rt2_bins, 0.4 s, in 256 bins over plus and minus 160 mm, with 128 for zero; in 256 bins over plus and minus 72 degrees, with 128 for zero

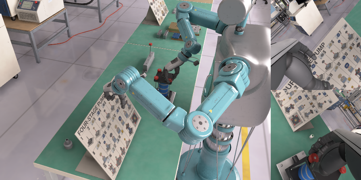R 338 -18 985, 0 1 -100, 90 43 0, 12, tips 6 34 122, 26 59 125, 5 63 125. L 506 386 1108, -5 -13 -99, -94 34 0, 44, tips 15 -6 124, 15 -87 125, 6 -44 74. Base. Camera 191 1106 1783, 24 -75 -62, -95 -30 0

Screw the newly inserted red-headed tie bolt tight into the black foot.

0 128 128 128 128 128 109 254 130 129 127 128 127 128 128 127 128 128 128 128 128 128 128 138 128 128 128 128 128 128 128 128 128 128 128 128
